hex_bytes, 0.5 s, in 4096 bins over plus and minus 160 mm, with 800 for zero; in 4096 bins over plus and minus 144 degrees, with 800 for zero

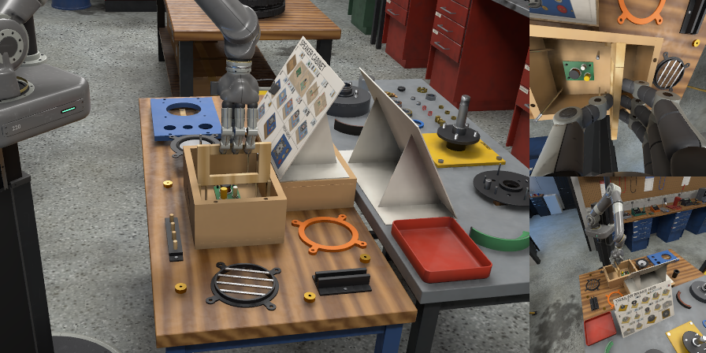R -41 674 1431, -1 98 -19, 20 -18 -96, 6, tips 0 -18 175, 30 12 178, 0 11 178, -30 11 178. Base. Camera 1694, 2 47 88, 100 -5 0

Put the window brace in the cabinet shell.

80783E8128248077FFFFF800800800800800800800800800800800800800800800
